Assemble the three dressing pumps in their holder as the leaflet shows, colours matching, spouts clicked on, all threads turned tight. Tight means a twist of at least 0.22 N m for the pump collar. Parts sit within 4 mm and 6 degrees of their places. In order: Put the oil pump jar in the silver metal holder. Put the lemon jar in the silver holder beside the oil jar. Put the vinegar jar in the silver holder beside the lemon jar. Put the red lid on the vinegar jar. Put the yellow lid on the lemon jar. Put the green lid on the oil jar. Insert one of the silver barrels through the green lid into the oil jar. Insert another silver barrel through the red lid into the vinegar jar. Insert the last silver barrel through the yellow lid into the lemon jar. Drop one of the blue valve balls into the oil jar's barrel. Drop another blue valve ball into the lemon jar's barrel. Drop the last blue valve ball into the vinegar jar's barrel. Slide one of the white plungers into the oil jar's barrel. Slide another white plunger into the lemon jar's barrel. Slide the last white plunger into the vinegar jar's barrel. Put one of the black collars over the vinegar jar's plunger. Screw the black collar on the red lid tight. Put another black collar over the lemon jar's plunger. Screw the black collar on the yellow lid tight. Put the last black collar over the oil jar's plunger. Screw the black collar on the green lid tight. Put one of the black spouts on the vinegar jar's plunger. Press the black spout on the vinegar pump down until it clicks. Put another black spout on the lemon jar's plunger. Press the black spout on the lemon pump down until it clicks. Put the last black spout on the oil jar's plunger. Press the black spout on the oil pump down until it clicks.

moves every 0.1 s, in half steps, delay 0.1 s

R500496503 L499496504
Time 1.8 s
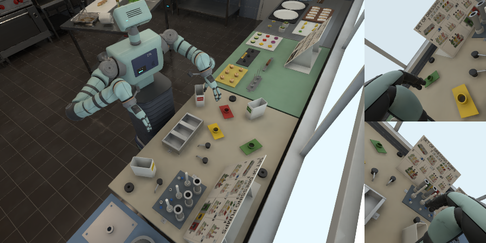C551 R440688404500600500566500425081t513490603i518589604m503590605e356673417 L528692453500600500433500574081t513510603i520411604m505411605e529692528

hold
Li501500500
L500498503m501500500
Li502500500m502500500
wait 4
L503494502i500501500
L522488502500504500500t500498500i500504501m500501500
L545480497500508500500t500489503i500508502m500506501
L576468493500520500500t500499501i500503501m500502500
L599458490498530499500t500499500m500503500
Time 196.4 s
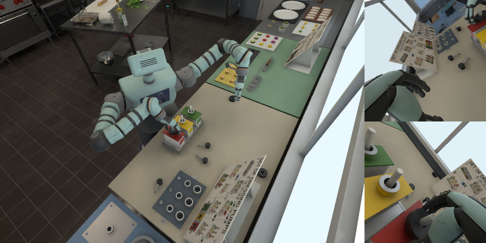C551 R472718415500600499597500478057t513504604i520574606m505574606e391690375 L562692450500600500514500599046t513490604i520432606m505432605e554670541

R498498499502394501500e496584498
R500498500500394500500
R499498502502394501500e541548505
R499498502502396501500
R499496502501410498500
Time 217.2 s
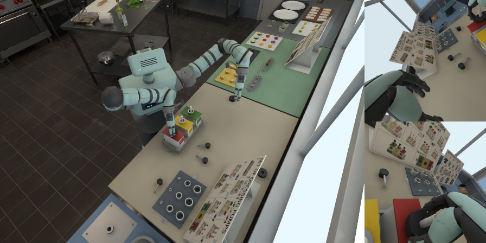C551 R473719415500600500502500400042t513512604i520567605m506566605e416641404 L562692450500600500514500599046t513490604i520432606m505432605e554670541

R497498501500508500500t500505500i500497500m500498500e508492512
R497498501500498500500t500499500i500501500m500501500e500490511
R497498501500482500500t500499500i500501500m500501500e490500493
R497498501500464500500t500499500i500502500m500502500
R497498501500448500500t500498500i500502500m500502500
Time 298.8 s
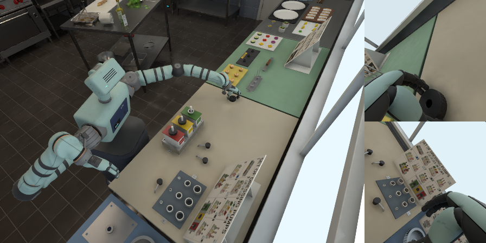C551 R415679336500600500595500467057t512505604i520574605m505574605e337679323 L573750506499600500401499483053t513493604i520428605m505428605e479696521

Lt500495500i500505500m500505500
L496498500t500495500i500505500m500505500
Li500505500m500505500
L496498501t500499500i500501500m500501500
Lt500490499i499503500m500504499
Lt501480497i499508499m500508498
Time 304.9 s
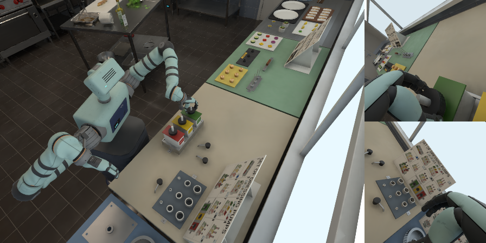C551 R415679336500600500595500467057t512505604i520574605m505574605e337679323 L499718451499600498408499460041t513488604i520434605m505434605e468654516

L498502505498602501500
L500500504498608501500
L500500504498608501500
L498502505498608501500
L500500504498606501500
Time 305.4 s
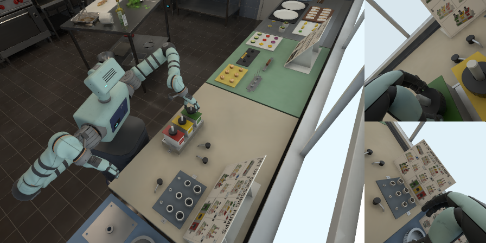C551 R415679336500600500595500467057t512505604i520574605m505574605e337679323 L499718451497600500416498554041t514488604i520434605m505434605e466671539

L501500504498606501500
L501500504498608501500t500474494m500512498
L503500501498608501500
L503500501498604501500
L501500502498590501500
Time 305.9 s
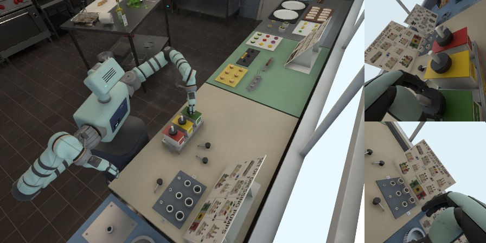C551 R415679336500600500595500467057t512505604i520574605m505574605e337679323 L500718452499600502501498600042t514488604i520434605m505434605e470681537

L500500500498574501500
L500500500500558500500e523508456
L499500503500542500500
L499498503500524500500
hold
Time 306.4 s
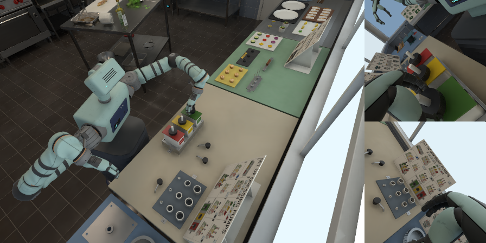C551 R415679336500600500595500467057t512505604i520574605m505574605e338679322 L500718452499600501553499585041t514488604i520434605m505434606e475684529

L501500502502502499500
hold
Lt499475494m500513497
Lt499481497i499510499m500510498
L501500502500506500500t500493500i500503500m500503500
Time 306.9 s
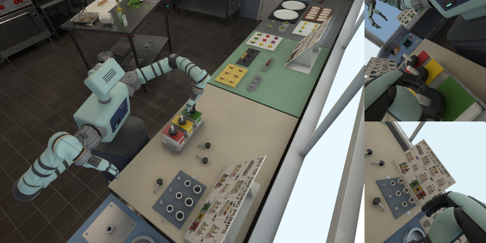C551 R415679336500600500595500467057t512505604i520574605m505574605e338679322 L500718451499600502557499582042t513488604i520434605m505434606e475684528

L499500503500508500500t500501500i500499500m500499500
L499500503500496500500t500501500i500499500m500499500
L501500502500482500500t500501500i500498500m500498500
L499498503500466500500t500502500i500498500m500498500
L497496503500448500500t500506500i499495500m500495500
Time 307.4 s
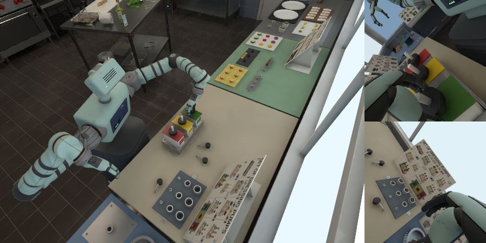C551 R415679336500600500595500467057t512505604i520574605m505574605e338679322 L500719451499600502547498588047t514491605i521431606m505431606e474684530

L497496503499424498500t499506500i499494500m500495500
L497496503499404498500t499503500i500497500
L497496503499396498500
L498498501499394498500e472456522
L498498501497394499500
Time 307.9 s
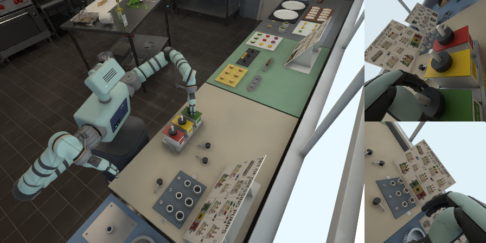C551 R415679336500600500595500467057t512505604i520574605m505574605e337679322 L500719452498600502470498595057t513495605i520426606m505427606e467678540

L496496501499394498500
L498498501501394497500
L500496500501394497500
L500496500501392497500
L498496501503392497500
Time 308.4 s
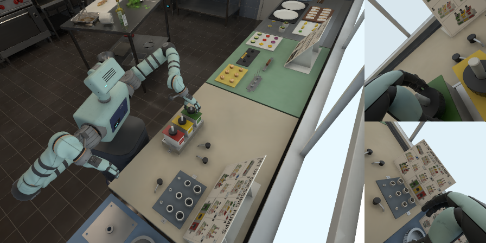C551 R415679336500600500595500467057t512505604i520574605m505574605e337679323 L500719452498600499401498514057t513495605i520426606m505426606e468664530

L498496501503394497500e506436392
L498494501504398499500
L499492503504414499500
L499494503504436499500
L499496503504466499500
